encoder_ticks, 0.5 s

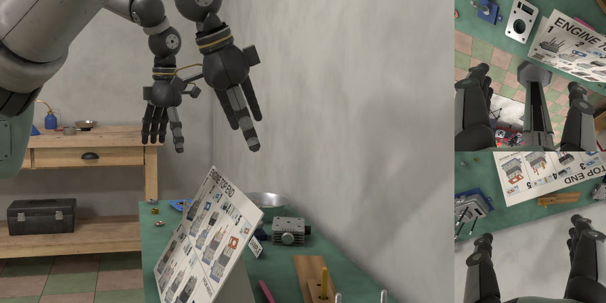R joints 151 56 -122 135 -79 14 104, 459 -279 403, 40 -5 -92, 47 87 16, 126, tips 0 -75 145, 23 74 147, 0 74 147, -23 74 147. L joints 134 22 -122 113 -62 32 -93, 473 100 328, 0 0 -100, 0 -100 0, 126, tips 0 76 145, 23 -74 147, 0 -74 147, -23 -74 147. Torso joints 788. Base. Camera -29 -1011 512, 51 84 -17, 86 -52 1
3771,2680,664,3587,1153,2208,3235,126,0,-75,145,23,74,147,0,74,147,-23,74,147,3574,2302,657,3331,1341,2414,988,126,0,76,145,23,-74,147,0,-74,147,-23,-74,147,788,0,0,2048

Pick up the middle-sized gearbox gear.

3770,2679,664,3586,1153,2208,3235,126,0,-75,145,23,74,147,0,74,147,-23,74,147,3574,2302,657,3330,1342,2414,987,126,0,76,145,23,-74,147,0,-74,147,-23,-74,147,788,27,91,2014
